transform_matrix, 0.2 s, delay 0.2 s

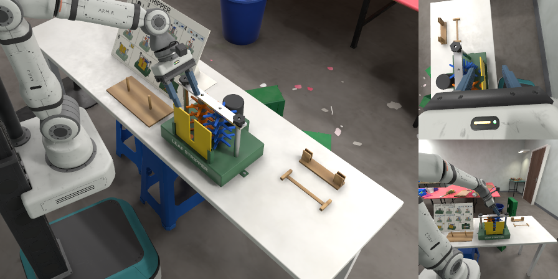R 386 -206 316, 13 -53 -84, -97 -24 0, 60. Base. Camera -46 -1087 1252, 33 57 -75, 87 -49 1
matrix: 0.202 -0.971 0.128 0.386 -0.816 -0.239 -0.526 -0.206 0.542 0.002 -0.841 0.316; gripper: 0.060
base: 0.000 0.000 0.000

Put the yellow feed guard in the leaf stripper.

done
